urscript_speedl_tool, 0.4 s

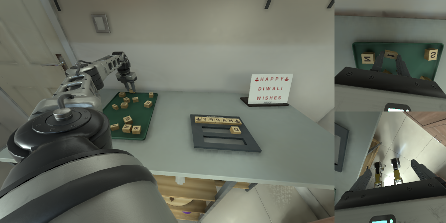R 344 206 36, 0 100 0, 61 0 -79, 110. L -243 338 688, 6 98 20, 96 0 -28, 33. Base. Head 52 37. Camera 390, 0 61 80, 100 0 0

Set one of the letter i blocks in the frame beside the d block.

speedl(in_tool([0.000, 0.000, 0.000, 0.00, 0.00, 0.00]), a=5) # right
rq_move(0) # right
speedl(in_tool([-0.020, 0.099, -0.052, -0.03, -0.02, 0.23]), a=5) # left
rq_move(209) # left
set_base([0.000, 0.000, 0.000])
set_head([0.00, 0.00])
